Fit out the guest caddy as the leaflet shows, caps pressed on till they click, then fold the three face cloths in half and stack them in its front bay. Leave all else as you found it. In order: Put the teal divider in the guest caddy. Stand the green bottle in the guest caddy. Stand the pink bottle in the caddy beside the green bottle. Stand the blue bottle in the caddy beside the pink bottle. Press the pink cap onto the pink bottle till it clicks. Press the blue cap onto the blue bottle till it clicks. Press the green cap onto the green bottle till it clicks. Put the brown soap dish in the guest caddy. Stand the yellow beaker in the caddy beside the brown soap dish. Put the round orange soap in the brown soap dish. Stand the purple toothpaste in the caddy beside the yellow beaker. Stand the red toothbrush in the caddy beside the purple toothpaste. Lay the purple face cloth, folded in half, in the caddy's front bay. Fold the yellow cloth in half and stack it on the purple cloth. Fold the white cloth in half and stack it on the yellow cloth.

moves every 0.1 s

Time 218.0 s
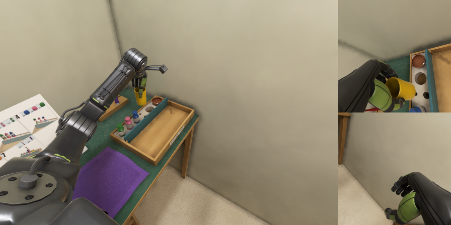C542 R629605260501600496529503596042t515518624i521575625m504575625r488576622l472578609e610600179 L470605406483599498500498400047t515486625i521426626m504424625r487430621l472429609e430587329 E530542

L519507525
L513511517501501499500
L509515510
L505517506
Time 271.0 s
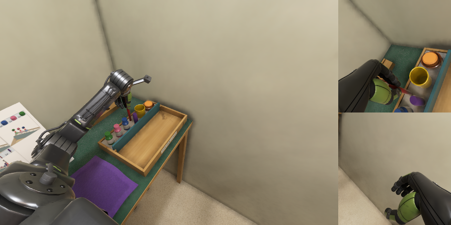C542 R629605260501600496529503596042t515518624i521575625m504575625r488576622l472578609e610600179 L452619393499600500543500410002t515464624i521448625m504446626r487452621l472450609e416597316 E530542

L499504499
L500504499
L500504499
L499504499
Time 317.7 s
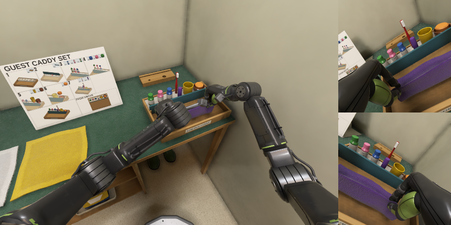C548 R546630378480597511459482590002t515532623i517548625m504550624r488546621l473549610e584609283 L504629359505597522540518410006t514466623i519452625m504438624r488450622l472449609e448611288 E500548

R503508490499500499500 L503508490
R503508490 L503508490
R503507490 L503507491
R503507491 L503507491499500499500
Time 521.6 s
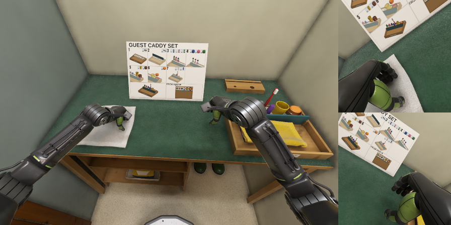C548 R544617348487598514507486599046t515516624i521577626m504577625r488578622l473580609e593613270 L448646363507600503493503400046t514484625i521422625m504423626r487422622l472420609e399603274 E500548

L503502498
L504502498
L506502498
L508502498
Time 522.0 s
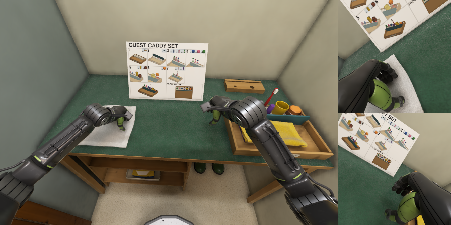C548 R544617348487598514507486599046t515516624i521577626m504577625r488578622l473580609e593613270 L450646363508600503493503400046t515483625i521422625m504422625r487422622l472420609e400604274 E500548

L511502498
L514501497t505501500
L516501497
L516501498
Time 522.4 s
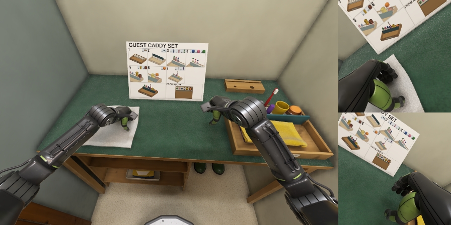C548 R543617348487598514507486599046t515516624i521577626m504577625r488578622l473580609e593613270 L454646362508600503493503400046t516484624i521422625m504422625r487422622l472420609e402605275 E500548

L516501498t503501500
L516501497
L516501497t502501500
L516501497m500500499
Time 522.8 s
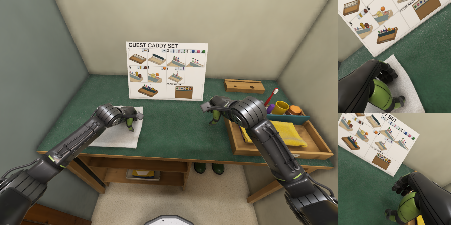C548 R543617348487598514507486599046t515516624i521577626m504577625r488578622l473580609e593613270 L460646362508600503493504400046t516484624i521422625m504422625r487422622l472420609e405606277 E500548

L516501497
L516501498t501501500
L516501498
L516501497
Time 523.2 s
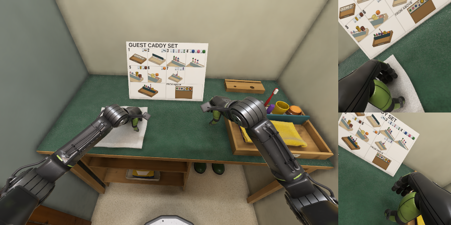C548 R543617348487598514507486599046t515516624i521577626m504577625r488578622l473580609e593613270 L466646361508600503493503400047t515484624i521423625m504423624r487422622l472420609e409608278 E500548

L516501497m500500501
L516501498
L516501498500500500500t502500501
L516501497m501500501
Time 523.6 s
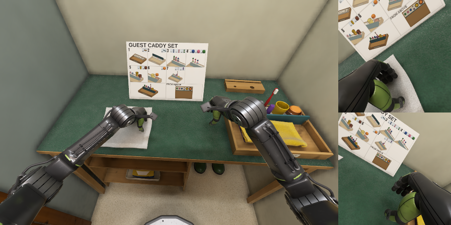C548 R543617348487598514507486599046t515516624i521577626m504577625r488578622l473580609e593613270 L472646361507600503493503400046t515484624i521423625m504423625r487422622l472420609e413609280 E500548

L516501497
L516501498
L515501498t503500500
L515501497
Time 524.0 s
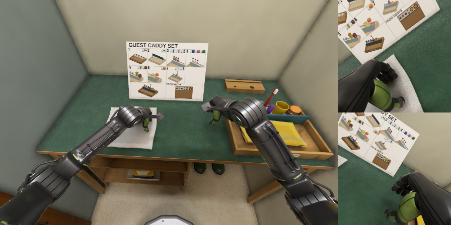C548 R543617348487598514507486599046t515516624i521577626m504577625r488578622l473580609e593613270 L478646361507600503493503400046t514484625i521423625m504423626r487422622l472420609e417610282 E500548

L515501497
L516501498m500499500
L515501498t503500500
L515501497
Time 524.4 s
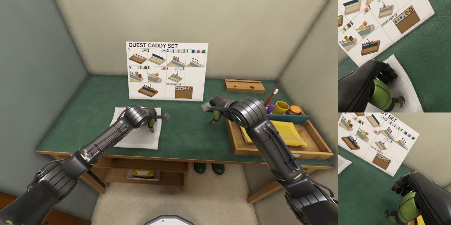C548 R543617348487598514507486599046t515516624i521577626m504577625r488578622l473580609e593613270 L484646360507600503493504400046t515484624i521423625m504423626r487422622l472420609e422611283 E500548

L513501497t503500500
L512502498t503500500
L509502498m499500499
L506501498
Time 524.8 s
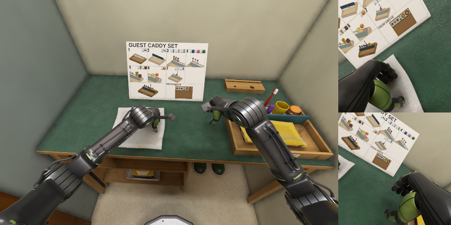C548 R543617348487598514507486599046t515516624i521577626m504577625r488578622l473580609e593613270 L488646360507600503493504400046t515483624i521422625m504422625r487422622l472420609e425612284 E500548

L504501498
hold
hold
L501497498500499500500t503501500
R499499499 L500493498
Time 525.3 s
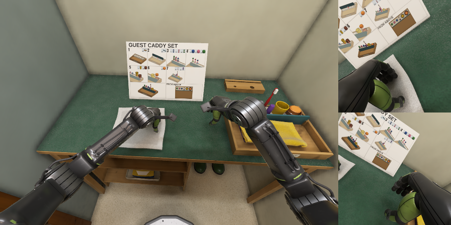C548 R543617348487598514507486599046t515516624i521577626m504577625r488578622l473580609e593613270 L488646360507600503494503400046t516483624i521422625m503422625r487422622l472420609e426612284 E500548

R496500500 L498487499500497499500
R490502501 L494482500500496499500t499500500
R482505503499500499500 L487483500t498500500
R475507504498499499500 L480488499500499500500t497500500
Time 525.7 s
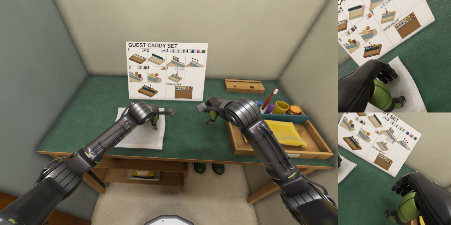C548 R539619349487598514507487599046t515516624i521577626m504577625r488578622l473580609e589614272 L486640360508600503497503400047t517484624i521422625m503422625r487422622l472420609e424611285 E500548

R471508505498499499500 L471493499
R470508505 L466497499
R471509505499500499500 L463498499
R471509505498499499500 L463498499
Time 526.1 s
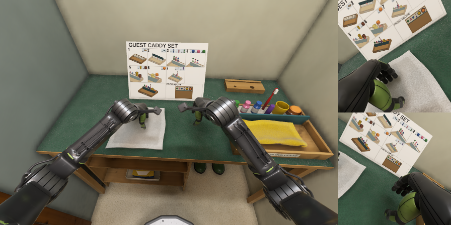C548 R529622351488599512506489599046t515516624i521577626m504577625r488578622l473580609e580616277 L474639360508600503498503400047t515484624i521422625m503422625r487422622l472420609e415609281 E500548

R471508505498499499500 L464498499e474492490
R471509506499499499500 L464498499e474490489
R471509506499499499500 L464498499
R471508505e483494513 L465498499
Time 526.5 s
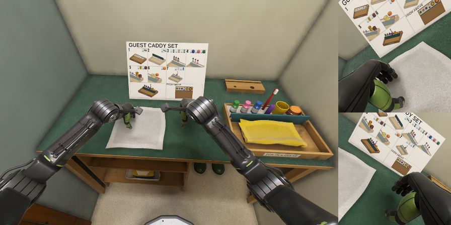C548 R515628354490599508504492600046t515516624i521577626m504577625r488578622l473580609e570616281 L457638360508600503498503400047t515484624i521422625m503422625r487422622l472420609e404606276 E500548

R472509505499500499500e488491516 L467499499
R472509505498500499500e484492514 L471500499
R472508505498499500500 L480505499
R472508505499499500500 L489509499
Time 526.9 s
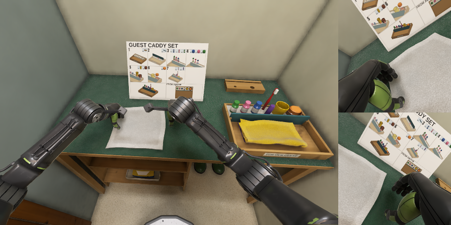C548 R502632357492599506503495600046t515516624i521577626m504577625r488578622l473580609e563612287 L445639360508600503498503400047t515484624i521422625m503422625r487422622l472420609e397603271 E500548

R473510505499499499500 L495509499
R475511505499499499500 L499508499
R481511504 L501505499
R488513502499500500500
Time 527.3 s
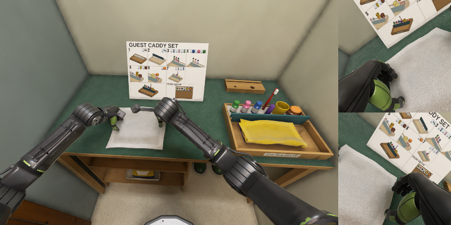C548 R492637359493600504502496600046t515516624i521577626m504577625r488578622l473580609e554611289 L443643360508600503498503400047t515484624i521422625m503422625r487422622l472420609e397604270 E500548

R494513500
R498513499
R500512499 L501498499
R501510499
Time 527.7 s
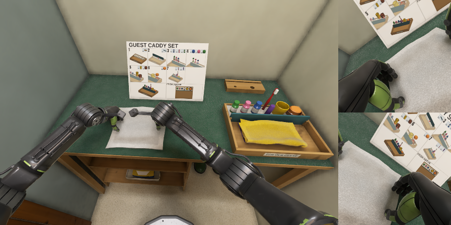C548 R490643359493600503502497600046t515516624i521577626m504577625r488578622l473580609e552612287 L443643360508600503498503400047t515484624i521422625m503422625r487422622l472420609e397604270 E500548

hold
R501500499
hold
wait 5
R501500500 L501501499
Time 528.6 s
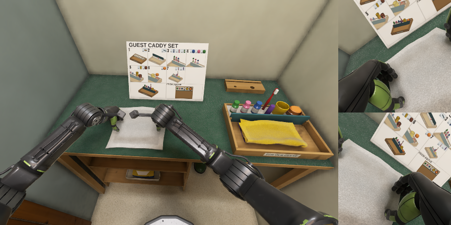C548 R490644359493600503502497600046t515516624i521577626m504577625r488578622l473580609e552613287 L443643360508600503498503400047t515484624i521422625m503422625r487422622l472420609e397604270 E500548

R501503500 L501504499
R501506499 L502507499
R501508498 L502508499501500501500
R501509498 L501506499
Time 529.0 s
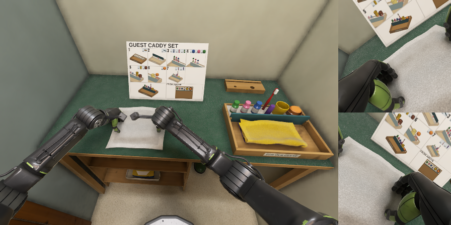C548 R490647359493600503502497600046t515516624i521577626m504577625r488578622l473580609e552613286 L444646360507600503498504400047t515484624i521422625m503422625r487422622l472420609e398605269 E500548

R501508499
R500506499 Lt500499500m501500501
L501502499
R501504499500500500500
hold
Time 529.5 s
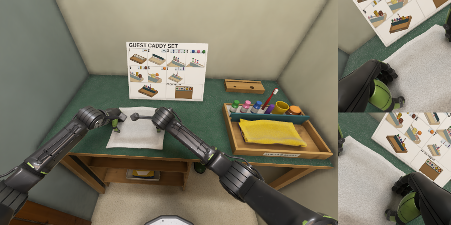C548 R490648360492600503502497600046t514516624i521577626m504577625r488578622l473580609e552613287 L443647360507600504498504400047t515484624i521422625m504423625r487422622l472420609e398605270 E500548

R501503499t502501500 L501503499
hold
L501502499
R501502499t502501501
Lt500499501
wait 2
Lt500498500
hold
Rt501506500i500494500m500495501r500495500l500494500 Lt500494500i500504501m500505500r500505500l500504500
Rm500495500
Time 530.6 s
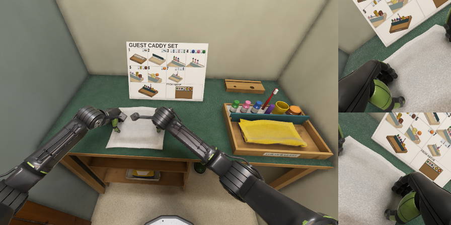C548 R490648360492600503502497600045t514516625i521576626m504577625r488577622l473579609e552613287 L443646360507600503498503400046t515484625i521423625m504423626r487423622l472421609e398605270 E500548

Ri500494500m500495500r500494500l500494500 L501502499i500505500m500505500r500505500l500504500
Rt501502499i500493499m500494499r500494500l500494500 Lt500498499i500507499m500506499r500505500l500504500
Ri500493500m500494500r500494500l500495500 L500502499i500507499r500505500l500504500
R502502499r500494500l500495500 Lm500505500r500505500l500504500
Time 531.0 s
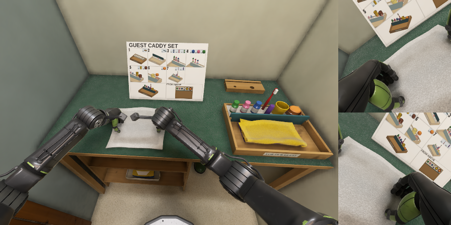C548 R490648360492600503502497600037t514516624i521567625m504570625r488569622l473571609e552613287 L443646360507600503498503400038t515483625i521431625m504430625r487430622l472427609e398605270 E500548

Rt501501500i500495500m500495500r500494500l500495500 Lt500499500i500504500m500504500r500505500l500505500
R501502499i500494500m500494500r500494500l500495500 Li500504500m500504500r500505500l500505500
Ri500494499r500494500l500496500 Lm500505500r500505500l500505500
Ri500494500m500494500r500494499l500496500 Li500504500m500505500r500505500l500506500
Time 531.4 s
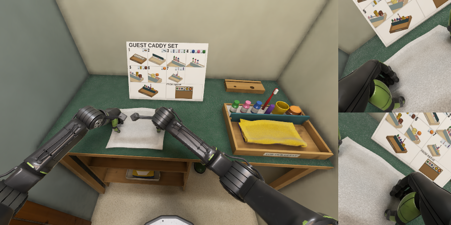C548 R490648360492600503502497600033t514516624i521562626m504566626r488563622l473566609e552614286 L443646360507600503498504400035t515484625i521435625m504433625r487435622l472432609e398605270 E500548

R501503498i500494500m500494499r500494499l500496500 L501502499i500504500m500505500r500505500l500506500
Rm500493499r500494500l500496500 Li500504500m500505500r500505500l500506500
Ri500494500m500493499l500496500 Li500504500m500505500r500505500l500506500
Ri500494500r500495500l500496500 Li500504500m500506500r500505500l500506500
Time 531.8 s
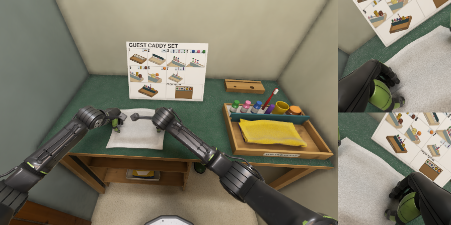C548 R490648360492600504502497600027t514516624i521555626m504561626r488555622l473560609e552614286 L443646360507600503498504400030t515484625i521440625m504438626r487442622l472440610e398605270 E500548

Ri500494499m500494499r500495500l500496500 Li500504500m500506499r500505500l501506500
Ri500494498m500494499r500495500l500496500 L501503498i500505500m500506499r500505500l501506500
Rm500494500r500495500l500496500 Li500505500m500506499r500505500l500506500
R501502498m500494499l500495500 L501502498i500505500m500505500r500505500l500506500
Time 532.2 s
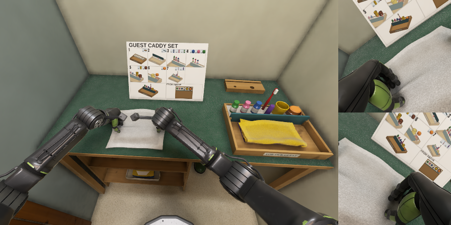C548 R490648360492600504502496600021t514516624i521547624m504557626r488550622l473555609e552614286 L443646360507600504498504400024t515484625i521445625m504444625r487448622l472447610e398605270 E500548

Rt501510499m500498498l500494500 Li500505500m500505500r500505500
R501503498t501519498i500496499m500496498l500495500 Li500505500m500505500
Rt502526495i499492497m501495497 Li500505499m500506500
Rt502524495i499491497m501493498 Lm500506499
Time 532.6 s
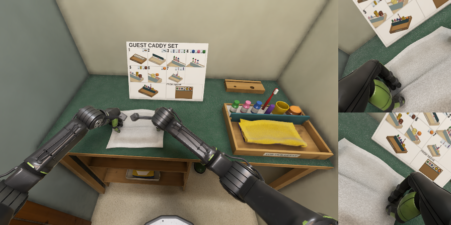C548 R490648359492600504502497600008t516528623i521546624m504555625r488547622l473549609e552614286 L443646360507600504498504400019t515484625i521451625m504449626r487453622l472451610e398605270 E500548

Rt501519495i499490496m501492498 Lt500487499i499502499m500502499
Rm500493498 Lt501478497i499506498m500504498
R502503499t501519495m500493498 Lt502471494i499509496m500505497
Ri496492496m500493498 Lt502476494i499510496m500507497
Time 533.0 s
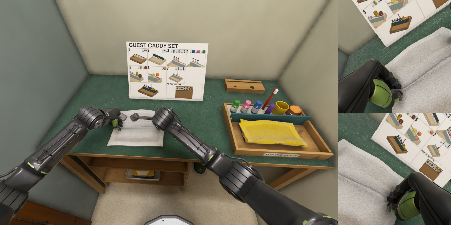C548 R490648360492600504502496600001t516531623i524544624m504551625r488547622l473549609e552614286 L444647360507600504498504400004t516472624i521455624m504451625r487453622l472451610e398605270 E500548

Rt501518495 L500503498t501480494
Rt502518494m500493497 Lt501479494m501507498
Rm500493497 Li497509496
Lt501479493m501506497
Lt501478493i496508496
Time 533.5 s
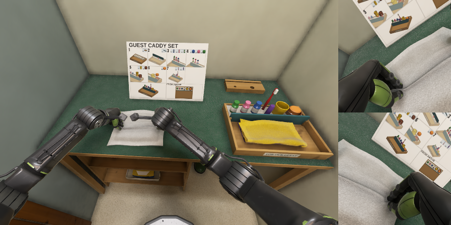C548 R489648360492600504502496600000t515533623i523546624m504549625r488547622l473549609e552614286 L444647360507600504498504400001t517471624i525455624m503453625r487453622l472451610e398605270 E500548

Lm501506497
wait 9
L501502498
hold
hold
R503501498 L500500498500500499500
